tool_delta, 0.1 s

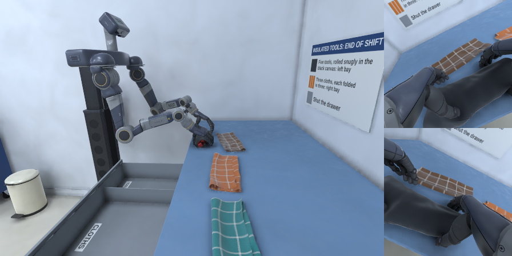R 47 445 1131, 9 96 25, 99 -6 -11, 86, tips 15 -4 124, 21 97 125, 4 97 125, -13 98 122, -28 98 105. L 65 421 1270, 3 96 -26, -99 6 11, 80, tips 15 1 124, 21 -94 126, 4 -94 125, -13 -95 122, -28 -96 107. Base. Camera 1282, -1 30 95, 100 4 0

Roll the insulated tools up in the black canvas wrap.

R500500500500500500499t499500500i500500500m500500500r500500500l500499500 L501503498500500500506t500503500i500497500m500497500r500497500l500498499 B500500500
